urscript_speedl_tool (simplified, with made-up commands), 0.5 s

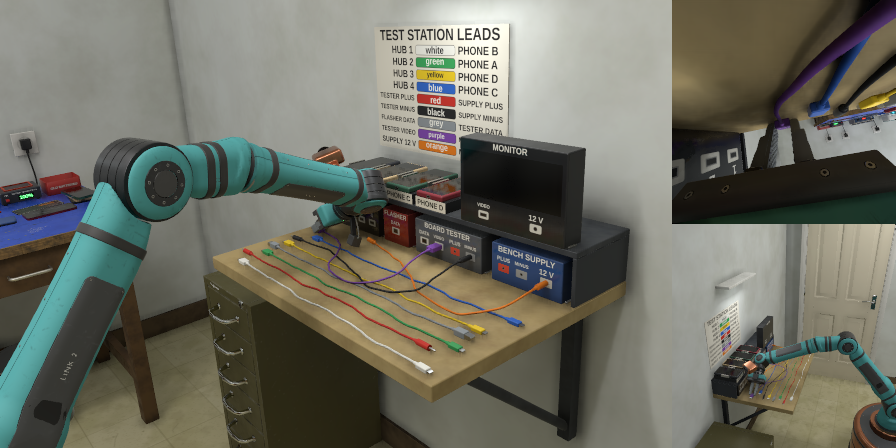R -75 519 1488, -51 56 66, -79 -1 -61, 19. Camera 535, -2 33 94, 100 7 0

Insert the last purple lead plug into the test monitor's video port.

speedl(in_tool([-0.060, 0.036, -0.051, 0.31, 0.00, 0.20]), a=5)
rq_move(255)
